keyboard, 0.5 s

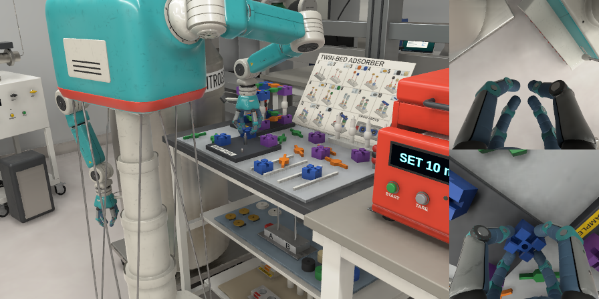R 65 448 1444, -1 100 0, 90 1 44, 41, tips 0 -27 122, 27 0 122, 0 27 122, -26 0 122. L -489 829 1508, 0 100 0, 76 0 -64, 20, tips 0 17 123, 17 0 123, 0 -17 123, -17 0 123. Base. Camera 1361, -1 34 94, 100 4 0

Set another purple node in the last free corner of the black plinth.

R> d53 r37 s6 e1 z9 thumb 0 -3 1 index 3 0 1 middle 0 3 1 ring -3 0 1 L> x1
